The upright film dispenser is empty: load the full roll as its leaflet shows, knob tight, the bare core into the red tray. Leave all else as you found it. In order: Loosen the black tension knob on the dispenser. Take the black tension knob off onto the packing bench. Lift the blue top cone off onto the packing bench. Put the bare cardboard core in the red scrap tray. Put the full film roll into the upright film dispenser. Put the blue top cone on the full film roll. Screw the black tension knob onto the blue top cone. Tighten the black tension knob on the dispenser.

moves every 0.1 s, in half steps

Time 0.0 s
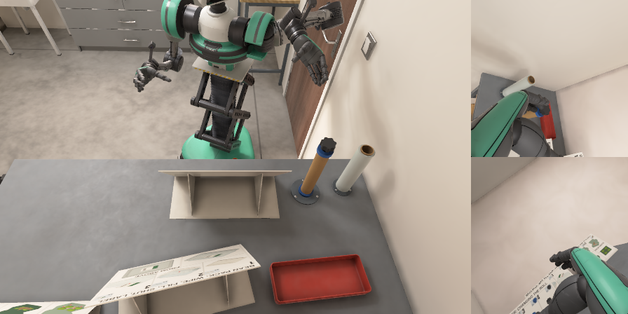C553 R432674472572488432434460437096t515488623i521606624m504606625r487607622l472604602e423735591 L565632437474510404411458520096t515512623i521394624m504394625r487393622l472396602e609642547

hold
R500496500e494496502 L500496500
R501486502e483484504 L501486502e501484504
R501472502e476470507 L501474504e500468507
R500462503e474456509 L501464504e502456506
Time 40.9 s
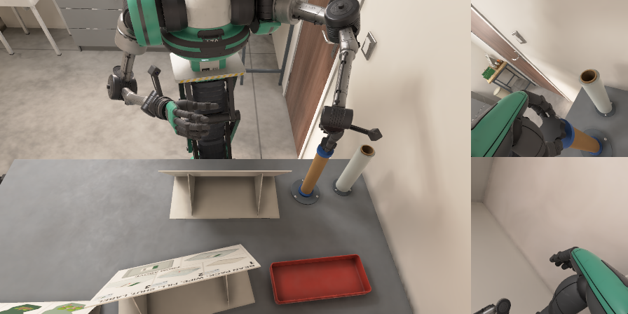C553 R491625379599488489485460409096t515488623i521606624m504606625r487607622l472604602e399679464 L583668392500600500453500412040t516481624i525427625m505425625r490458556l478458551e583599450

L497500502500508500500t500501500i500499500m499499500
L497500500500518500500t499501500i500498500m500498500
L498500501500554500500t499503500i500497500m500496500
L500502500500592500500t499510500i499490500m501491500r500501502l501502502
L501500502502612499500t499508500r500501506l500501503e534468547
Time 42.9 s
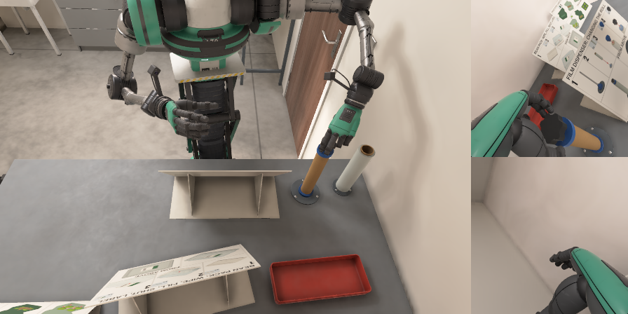C553 R491625379599488489485460409096t515488623i521606624m504606625r487607622l472604602e399679464 L583669393501600500560499580058t515490624i524417625m506417625r490460566l479461560e608608494

Re499500498 L502500499501598502500
L502498499501610502500
L500494497501616502500
L499498498501618502500
L497498500503618500500
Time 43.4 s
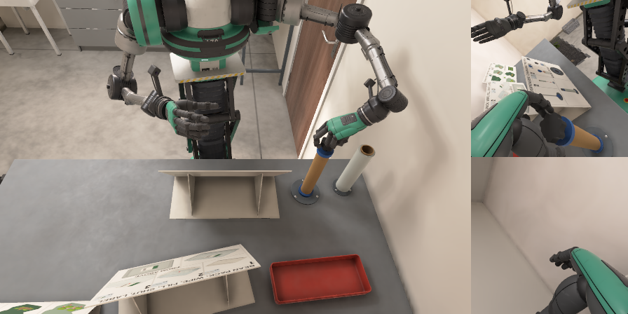C553 R491625379599488489485460409096t515488623i521606624m504606625r487607622l472604602e399679464 L583669392500600499600500492058t515490624i524417625m506417625r490460566l479461560e601612472

L498498501502618499500e432494394
Re499500498 L500496500502618499500
L502492499503616498500
L500498500502616496500e443484440
L500494500502612496500e456460462
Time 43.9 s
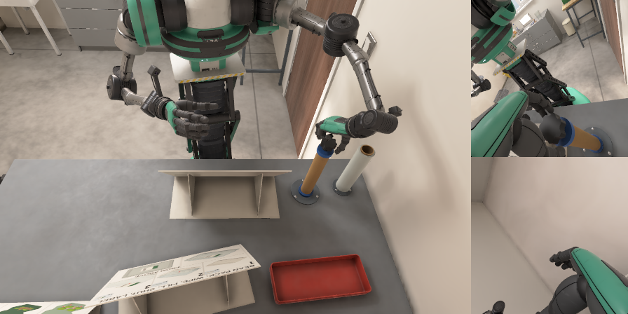C553 R491625379599488489485460409096t515488623i521606624m504606625r487607622l472604602e399679464 L583668392499600498541499409058t515490624i524417625m506417625r490460566l479461560e586610450

L501494502502576496500
hold
hold
L503498500502500499500
hold
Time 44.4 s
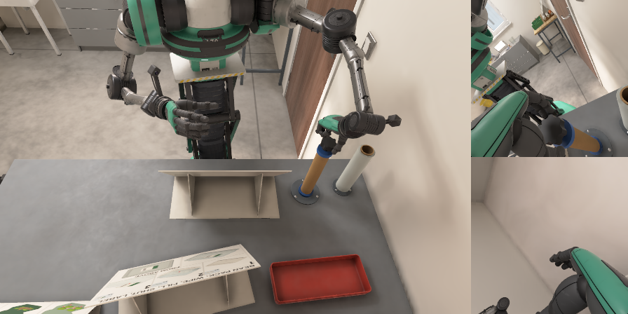C553 R491625379599488489485460409096t515488623i521606624m504606625r487607622l472604602e399679464 L583668393500600500519500402058t515490624i524417625m506417625r490460566l479461560e582606448

L500500500
Lt500498500i500503500m500502500
L500498500t500492500i500508500m500508500
L500498500500498500500t500488500i500512500m500512500
L500498500t500489500i500512500m500512500
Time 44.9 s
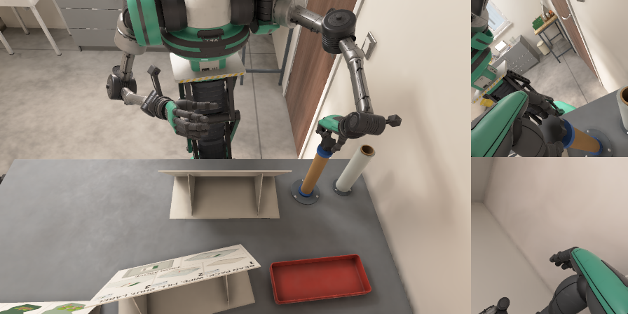C553 R491625379599488489485460409096t515488623i521606624m504606625r487607622l472604602e399679464 L583668393500600500520500402041t515481624i524426625m506425626r490460566l479461560e582606448

Lt500490500i500509500m501500500
Lt501487497i499506498m500507497r500500499l500500499
L500500497500494500500t502470491i497514496m500515494r500500497l501500497
L500500497500458500500t503464487i497518495m499519493
L500500500497414500500t503470490i498516496m499517494r500500497l501499497e524506520
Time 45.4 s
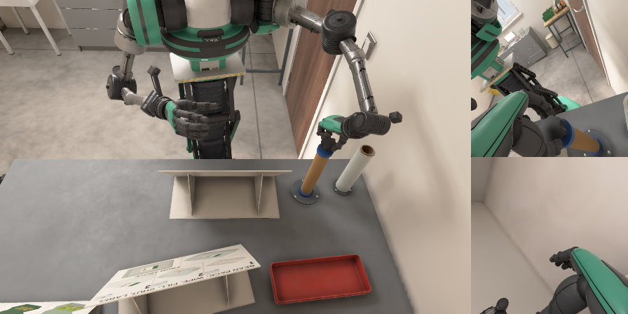C553 R491625379599488489485460409096t515488623i521606624m504606625r487607622l472604602e399679464 L583668393500600500539500408038t515478624i524427625m506425625r490460563l479461557e583607448

L500502500497390500500t503467488i497519495m499519493r500500497l501500497
L500504500498382501500t504463486i497521494m500521492r500500497l500500498
L499504498498380501500t504459483i497523493m500523492r500500497l500500498e567502577
L500504497498380501500r500500497l500500498
L500506497498380501500l500499498e564490607
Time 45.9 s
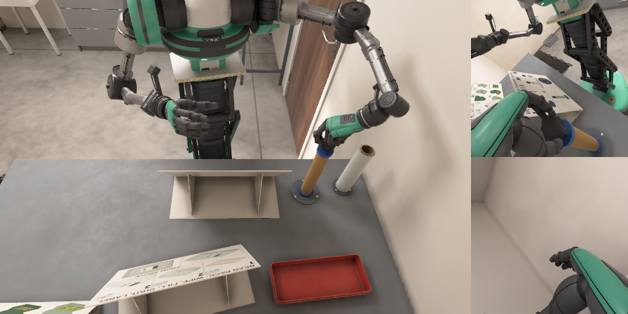C553 R491625380599488489485460409096t515488623i521606624m504606625r487607622l472604602e399679464 L583668393501600500599499490037t516478624i525427625m506426625r491460559l479461553e597608465

L500508497498380501500r499499498l500499498
L500508497497380500500
L502508496497382500500e531496603
L502510496498392501500r500499499l500499499e519494582
L502510496498406501500e511494564
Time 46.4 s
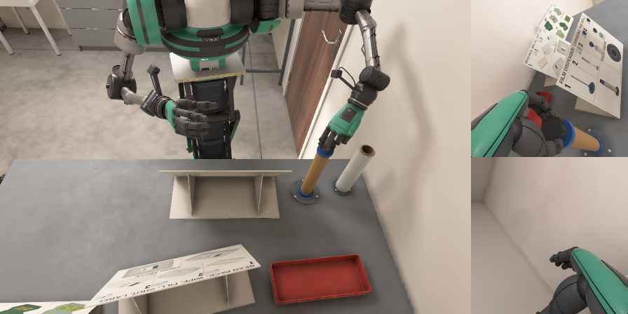C553 R490625380599488489485460409096t515488623i521606624m504606625r487607622l472604602e399679464 L583668393500600501561500579037t517479624i525428625m505426625r490459557l478459551e607606491

L503510498497414500500
L503510498499416498500t502458482m500521492r500498499l500499500e505508531
L503510498500418500500e504516519
L505510497500418500500e502514503
L506510498499414498500
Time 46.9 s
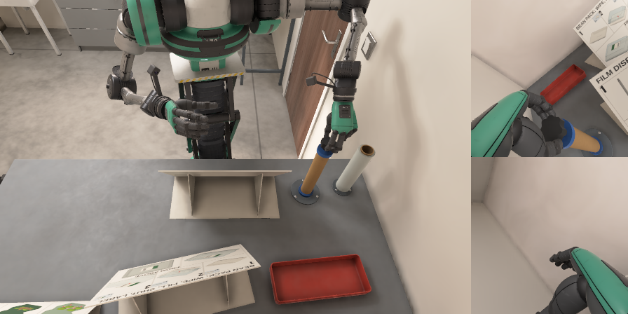C553 R490625380599488489485460409096t515488623i521606624m504606625r487607622l472604602e399679464 L582668393499600500491500600037t516479624i525428625m506426625r490457556l478458551e608607498

L506510498499408498500
L504510499502398499500
L504508499502388499500e480480413
L504508499502382499500e471476400
L506508501500380497500e461484393
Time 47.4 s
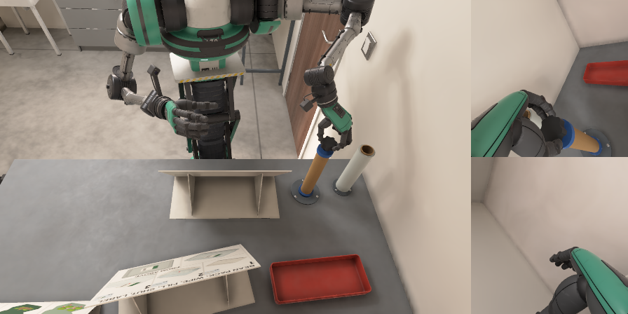C553 R490625379599488489485460409096t515488623i521606624m504606625r487607622l472604602e399679464 L582668392499600499413499549037t516479624i525428625m506426625r490457556l478458551e604603481

L504506502500380497500e454490398
L504506502502380499500
L502506503503380500500e448508412
L501506504503380500500e442490421
L499506506503382500500e439476431
